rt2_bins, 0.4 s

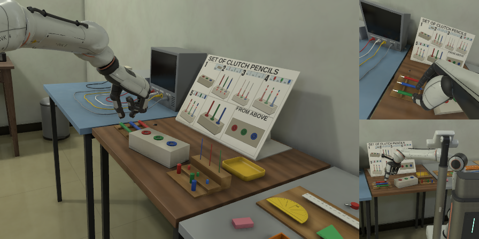R 424 488 83, -3 31 -95, 100 7 -1, 4, tips 22 47 176, 23 82 178, 9 62 105, -14 58 94, -30 55 84. Camera 249 -454 388, 34 89 -32, 94 -34 6

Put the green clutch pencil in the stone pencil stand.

0 128 128 121 128 128 128 255 128 131 128 128 129 128 128 128 128 128 127 128 128 128 128
